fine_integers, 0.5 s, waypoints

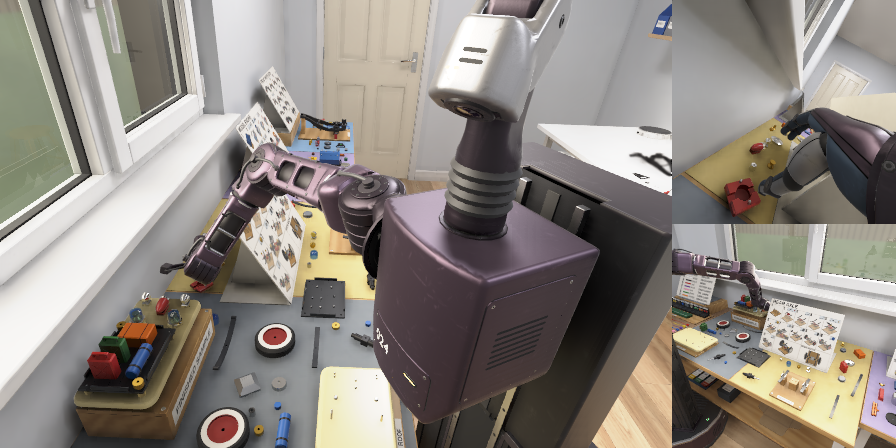R 297 -656 117, 8 -55 -83, -29 -81 51, 66, tips 13 0 105, 20 79 105, 5 79 105, -8 34 55, -18 33 50. Base. Camera 331 269 734, -36 -79 -50, -92 40 3
29740,-65553,11750,25454,-3485,2097,6587,1257,24,10463,1994,7870,10500,492,7872,10474,-793,3374,5547,-1825,3298,4988,0,0,0

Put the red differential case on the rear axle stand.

30151,-67009,9462,29179,1402,-1869,6598,1256,-41,10379,1989,7856,10501,493,7877,10472,-791,3369,5545,-1813,3296,4989,-13,1,0
